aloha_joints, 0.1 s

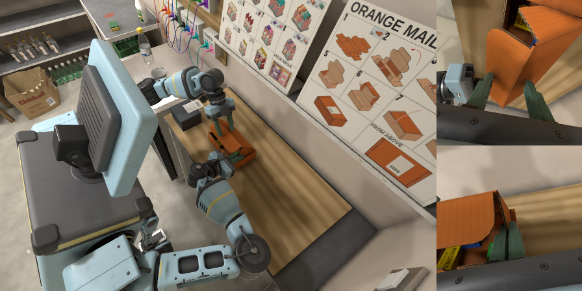R joints 114 31 -96 124 8 -91 93, 578 -86 974, 96 3 -29, 4 -100 3, 2. L joints 118 19 -64 75 100 -90 149, 580 19 1033, -4 -50 -86, 100 2 -6, 49. Torso joints 365. Base. Camera 262 -414 1713, 30 47 -83, 83 -55 -1
[2.053, 0.329, -1.120, 1.307, 1.744, -1.565, 2.606, 0.44, 1.993, 0.545, -1.671, 2.172, 0.136, -1.582, 1.624, 0.02, 0.365, 0.000, 0.000, 0.000]

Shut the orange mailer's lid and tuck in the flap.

[2.033, 0.370, -1.131, 1.415, 1.656, -1.490, 2.601, 0.40, 1.993, 0.545, -1.671, 2.171, 0.136, -1.581, 1.624, 0.12, 0.365, 0.000, 0.000, 0.000]
